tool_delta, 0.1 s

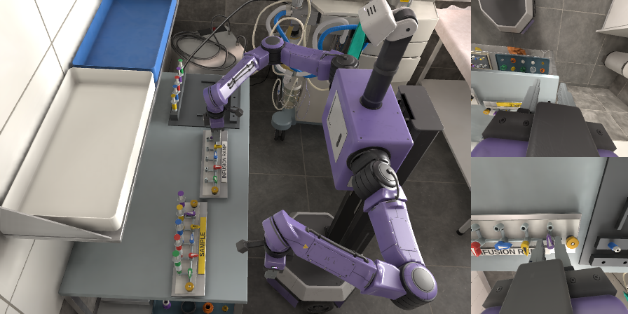R -34 1109 1005, 0 100 0, -18 0 98, 22. L 137 997 424, 0 100 0, -12 0 -99, 38. Camera 1159, 3 78 63, 100 -4 0

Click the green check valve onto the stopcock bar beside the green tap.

R500502492500500500506 L500500500
